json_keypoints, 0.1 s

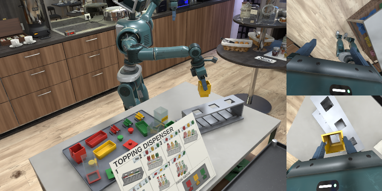R 514 -492 234, 29 6 -96, 20 -98 0, 56. L 300 291 430, 0 0 -100, 0 -100 0, 110. Base. Camera 426 -1632 831, -19 84 -50, 98 18 -6
{"right": {"points": [479.3, -498.6, 348.5, 506.1, -454.5, 233.7, 521.1, -528.6, 233.7]}, "left": {"points": [300.1, 291.2, 550.0, 300.2, 226.2, 430.0, 300.1, 356.2, 430.0]}, "base": [0.0, 0.0, 0.000]}

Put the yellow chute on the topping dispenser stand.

{"right": {"points": [500.2, -511.3, 340.5, 521.8, -466.4, 225.7, 544.7, -533.3, 225.7]}, "left": {"points": [300.4, 291.3, 550.1, 300.5, 226.3, 430.1, 300.3, 356.3, 430.1]}}
